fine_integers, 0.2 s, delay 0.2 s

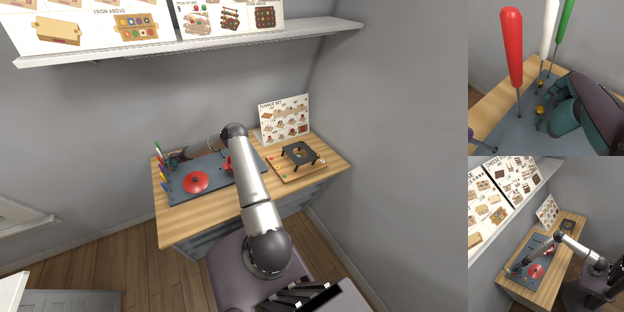R 702 246 50, -6 43 -90, 98 18 2, 22, tips 15 22 124, 16 73 125, 6 44 75, -10 40 66, -21 39 59. Base. Camera 16 124 832, 60 -26 -76, -39 -92 0
70182,24588,5037,-17708,-21409,-4314,2164,1508,2162,12396,1555,7282,12516,605,4370,7459,-962,4037,6643,-2096,3862,5925,0,0,0

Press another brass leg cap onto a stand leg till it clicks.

70115,25024,4095,-17719,-21411,-4323,1441,1512,2547,12399,1466,6647,12518,600,4373,7409,-957,4064,6597,-2068,3859,5919,0,8,0
